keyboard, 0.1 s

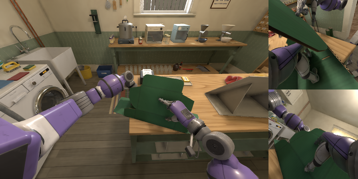R 152 383 273, -33 71 62, -34 -70 62, 62, tips 15 -5 124, 15 100 125, 6 44 75, -10 40 66. L 32 500 365, -9 97 -22, -95 -2 30, 29, tips 16 -17 107, 16 -78 107, 6 -44 74, -10 -40 66. Base. Head 20 42. Camera 1379, 0 67 74, 100 0 0

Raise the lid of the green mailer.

R> d1 f2 w5 k2 l1 x1 L> z3
